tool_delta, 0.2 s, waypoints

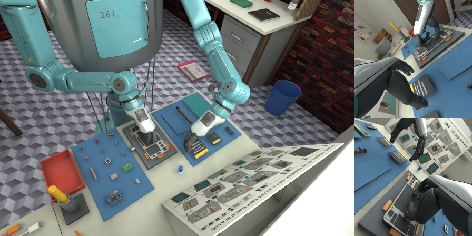R -58 622 406, 0 100 -1, 59 -1 -81, 9, tips 18 30 106, 18 64 107, 6 43 74. L 123 589 380, 0 100 -1, 76 0 65, 81, tips 15 1 124, 21 -94 125, 4 -94 125. Base. Camera 641, 7 77 63, 100 -9 0

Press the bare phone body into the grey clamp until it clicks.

R500500510500500498499t500500500i500500500m500500499 L500500500501500501500t500500500i500500500m500500500 B500500500
